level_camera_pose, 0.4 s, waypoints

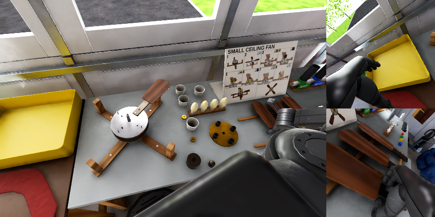R 566 645 350, -2 100 8, 98 0 21, 27, tips 16 17 107, 16 76 108, 6 44 74, -10 40 66, -22 39 60. L -522 324 161, 0 100 0, 47 0 -88, 96, tips 15 12 123, 21 -106 124, 4 -106 125, -13 -107 122, -28 -104 102. Base. Head -28 52. Camera 649, 0 79 61, 100 0 0
R641661338498600508598500521027t500500500i500500500m500500500r500500500l500500500 L369581290500600500547500412096t500500500i500500500m500500500r500500500l500500500 B500500500 E500500

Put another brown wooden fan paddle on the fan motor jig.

R641661338498600508598500521021t501505500i501495500r500500499 E501500
